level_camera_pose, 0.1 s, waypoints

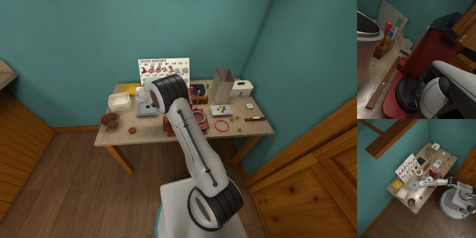R -27 731 611, 18 98 1, 98 -18 -11, 0, tips 30 63 114, 24 68 177, 9 62 106, -14 57 94, -31 55 85. Base. Camera 785, 0 77 64, 100 0 0
R493683403518598501598482489000t500500500i500500500m500500500r500500500l500500500 B500500500

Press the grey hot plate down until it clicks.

R488678402517598501598483489000i500499500
